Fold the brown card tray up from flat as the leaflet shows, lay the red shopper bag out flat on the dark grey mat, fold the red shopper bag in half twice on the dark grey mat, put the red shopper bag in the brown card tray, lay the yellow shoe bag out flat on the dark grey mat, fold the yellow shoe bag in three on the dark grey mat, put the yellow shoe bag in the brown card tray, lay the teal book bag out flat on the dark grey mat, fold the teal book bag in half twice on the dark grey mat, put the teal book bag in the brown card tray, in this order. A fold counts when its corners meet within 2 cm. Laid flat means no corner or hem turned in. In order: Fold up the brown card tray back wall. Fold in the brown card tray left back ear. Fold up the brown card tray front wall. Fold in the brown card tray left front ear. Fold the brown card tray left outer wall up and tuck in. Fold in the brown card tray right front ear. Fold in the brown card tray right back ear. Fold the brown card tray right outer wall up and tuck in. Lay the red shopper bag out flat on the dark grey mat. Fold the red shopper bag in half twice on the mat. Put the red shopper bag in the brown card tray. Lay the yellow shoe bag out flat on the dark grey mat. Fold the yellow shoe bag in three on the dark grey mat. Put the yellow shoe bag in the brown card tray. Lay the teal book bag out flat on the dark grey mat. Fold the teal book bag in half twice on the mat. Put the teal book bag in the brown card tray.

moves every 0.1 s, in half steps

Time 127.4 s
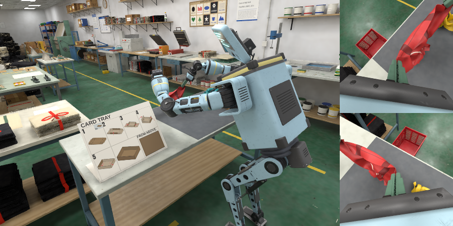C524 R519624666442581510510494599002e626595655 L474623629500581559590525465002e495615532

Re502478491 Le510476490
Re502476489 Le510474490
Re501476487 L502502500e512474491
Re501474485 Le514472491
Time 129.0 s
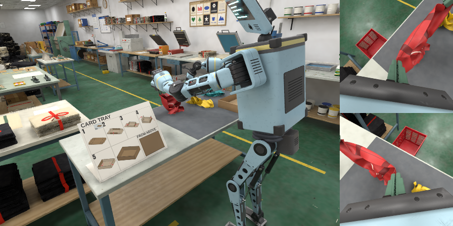C524 R519624666443581510510494599002e624575637 L475623629500581559590526465002e509590528

L500496500
hold
hold
R500494500
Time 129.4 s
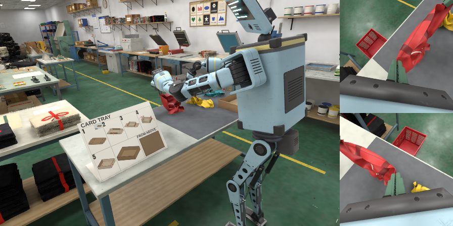C524 R519624666442581510510494599002e624575637 L475623629500581559590526465002e509590528

Re496496493
hold
hold
R504504501 L502504502 B500501500
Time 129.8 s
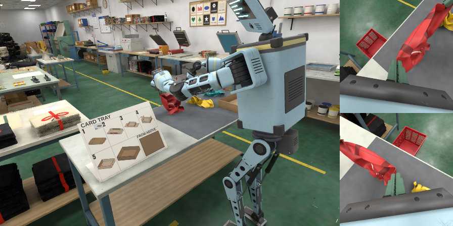C524 R519625666443581510510494599002e624574635 L475624629500581558590525465002e509589528

R506498507 L506498507 B500504500
R508494511 L510494510 B500506500
R512496510 L512498510 B500508500
R515498511 L515498513 B500511500
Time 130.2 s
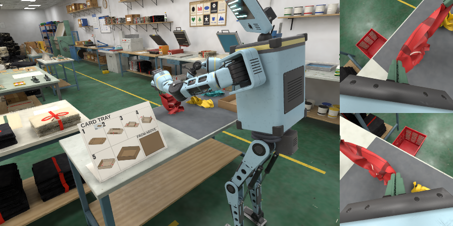C524 R519624666442581511510494599002e624575636 L475623629500581559590526465002e508589528

R520498516 L518498517 B500513500
R520498516 L520498516 B500513500
R520498518 L522498518 B500514500
R524500519 L524498519 B500515500
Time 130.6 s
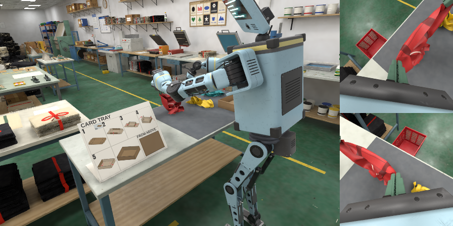C524 R519624666442581511510494599002e623575635 L475623629500581559590526465002e505589527

R524500519 L522498518 B500515500
R520498518 L520498518 B500514500
R520498518 L520498518 B500513500
R520498516 L520498516 B500512500
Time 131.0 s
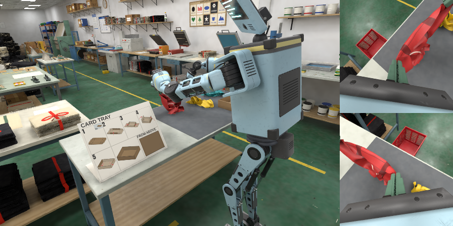C524 R519624666442581511510494599002e623575633 L475623629500581559590526465002e502590525

R517498513 L517498513 B500511500
R512498510 L513498512 B500509500
R508500507 L508500509 B500506500
R505500505 L505500505
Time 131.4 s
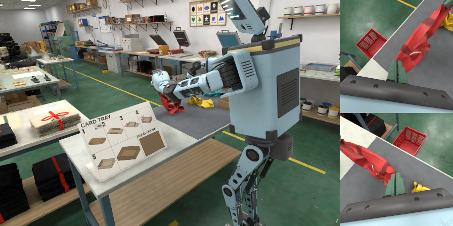C524 R519624666443581511510494599002e622575632 L474623629500581559590526465002e501589525

hold
hold
R500498502
hold
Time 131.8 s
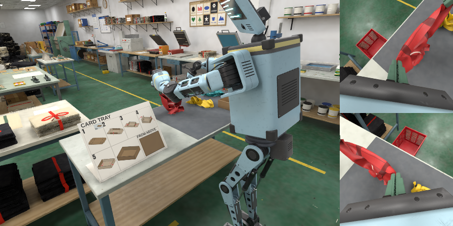C524 R519624667442581511510494599002e623575632 L475623629500581559590526465002e501589525

hold
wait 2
R500500500 L500500500
R501492496502492500500 L504492497498504500500
R509464484509472494500 L512464487495518503500
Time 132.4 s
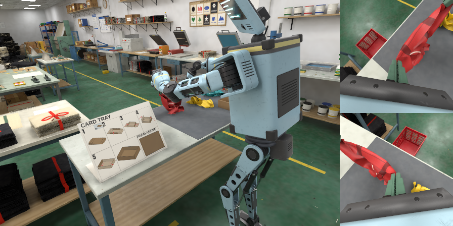C524 R519624666442581510507493600002e623575632 L475623629500581558590525464002e500589525

R517436474514452491500 L520436477493530506500
R520428467518444490500 L523426471491534506500
R520432467518444490500 L523432473489534504500
R516432476517450492500 L518432478493530504500
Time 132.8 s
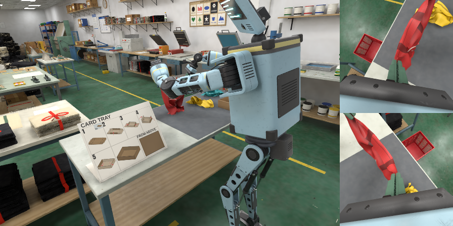C524 R523609660447585499469481593002e625568635 L480608623510585552577526442002e497582524

R513432483513454495500 L513432483496528503500
R508430490512460500500 L506430489501526504500
R502424500511466506500 L497422496507522503500
R494420511509474514500 L485418505515516501500
